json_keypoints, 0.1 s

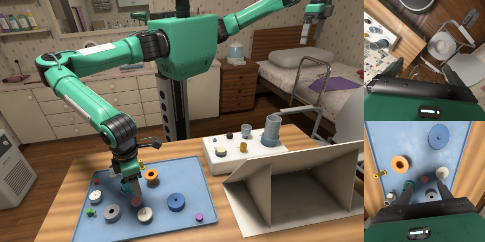R 495 -589 101, -1 0 -100, 96 -28 -1, 66. L 597 211 414, 0 0 -100, 0 100 0, 110. Base. Camera 927 -697 579, -69 49 -53, 62 78 -8
{"right": {"points": [496.0, -589.2, 221.0, 453.7, -576.7, 101.4, 536.5, -600.8, 100.7]}, "left": {"points": [597.0, 211.3, 534.2, 596.8, 276.4, 414.3, 596.9, 146.4, 414.2]}, "base": [0.0, 0.0, 0.000]}

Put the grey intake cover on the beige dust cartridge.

{"right": {"points": [486.7, -645.6, 205.8, 444.3, -634.6, 86.0, 527.6, -657.4, 85.6]}, "left": {"points": [597.0, 211.4, 534.2, 596.9, 276.4, 414.2, 596.9, 146.4, 414.2]}}
